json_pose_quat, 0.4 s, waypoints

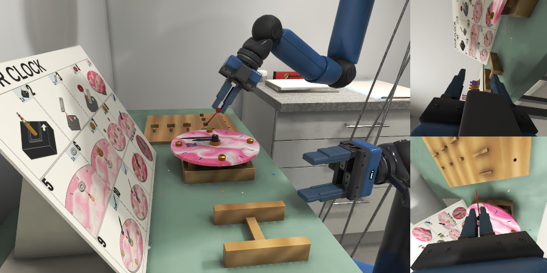R 494 -34 964, 53 20 -82, -85 7 -53, 11. L 368 263 920, 96 28 0, 0 0 -100, 60. Base. Camera 574 682 1157, -6 -93 -36, -100 6 1
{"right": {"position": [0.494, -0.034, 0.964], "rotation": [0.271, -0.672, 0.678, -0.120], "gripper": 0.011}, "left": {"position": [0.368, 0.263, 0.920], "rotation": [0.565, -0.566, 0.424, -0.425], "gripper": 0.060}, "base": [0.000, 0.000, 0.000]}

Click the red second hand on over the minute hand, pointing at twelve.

{"right": {"position": [0.498, -0.001, 0.966], "rotation": [0.198, -0.851, 0.418, -0.248], "gripper": 0.000}, "left": {"position": [0.368, 0.263, 0.921]}}
